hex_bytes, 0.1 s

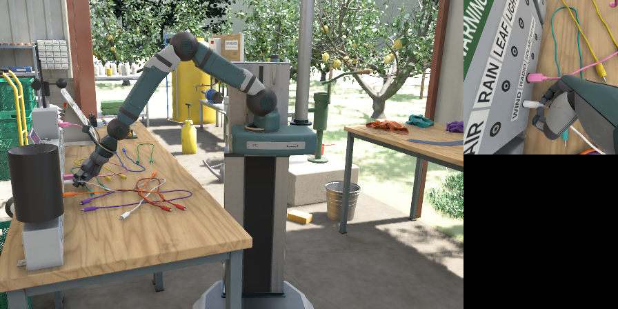R -525 450 1302, -51 50 -70, -23 71 67, 0, tips 17 38 104, 18 57 110, 6 45 63. Base. Camera 482, 0 25 97, 100 -1 0

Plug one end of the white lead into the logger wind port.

800800800800800800FFF800800800800800800800800800801800802
